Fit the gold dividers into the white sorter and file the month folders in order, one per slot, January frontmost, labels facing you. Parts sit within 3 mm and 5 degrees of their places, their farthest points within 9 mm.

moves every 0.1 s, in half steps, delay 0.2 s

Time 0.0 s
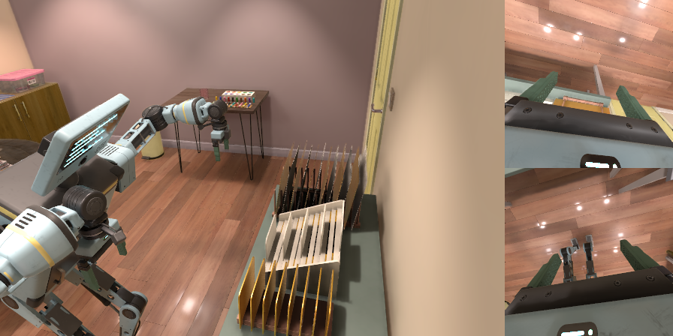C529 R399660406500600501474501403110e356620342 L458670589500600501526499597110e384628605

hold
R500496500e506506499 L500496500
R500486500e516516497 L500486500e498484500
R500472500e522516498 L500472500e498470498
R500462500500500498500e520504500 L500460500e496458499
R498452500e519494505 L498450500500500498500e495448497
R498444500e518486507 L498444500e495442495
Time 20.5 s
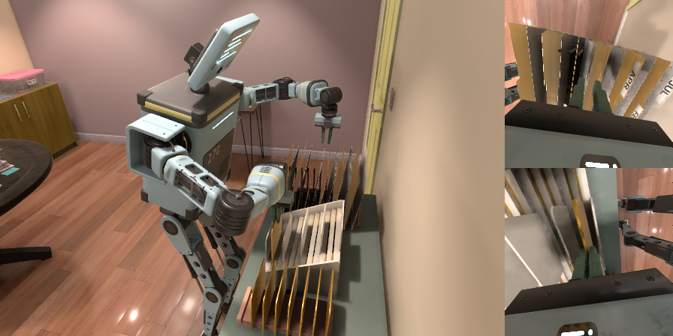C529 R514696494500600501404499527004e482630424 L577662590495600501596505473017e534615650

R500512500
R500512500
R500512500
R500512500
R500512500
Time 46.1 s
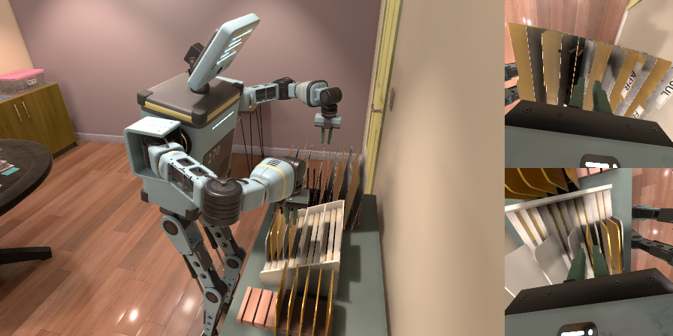C529 R525683472499600501404499527014e474615414 L577662590495600501596505473017e534615650

R478508402
R478508402500500502500
R477510405
R477512407500500502500e445494479
R481518414
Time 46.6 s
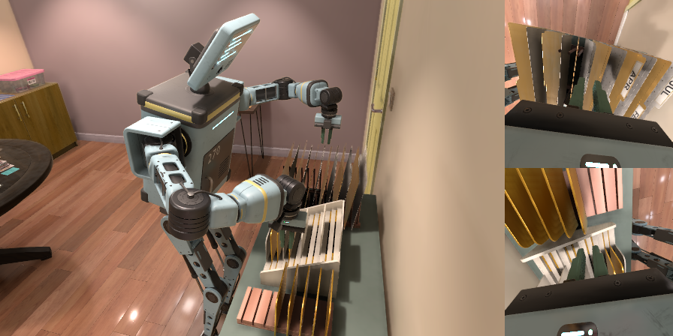C529 R519685446497600502404497526014e456615403 L577662590495600501596505473017e534615650

R484522422
R487526448
R493524473
R496516491
hold
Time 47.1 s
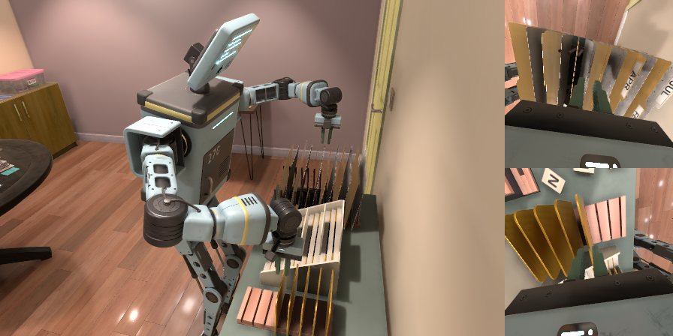C529 R514690424497600502404496526014e444615399 L577662590495600501596505473017e534615650

R500500500
hold
R500502500
R500510500
R500520500500500502500
R500530500
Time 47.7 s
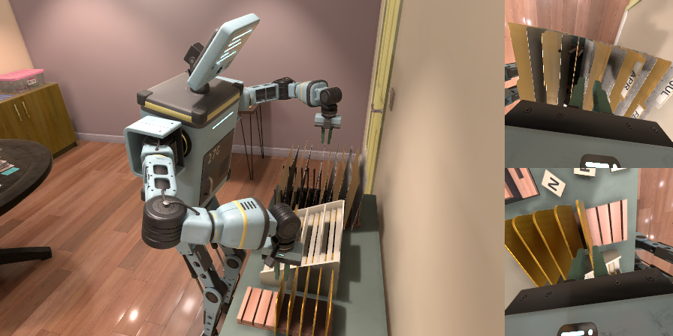C529 R513692423497600502404496526014e444616399 L577662590495600501596505473017e534615650

R500536500
R498528500
R498518500
hold
hold
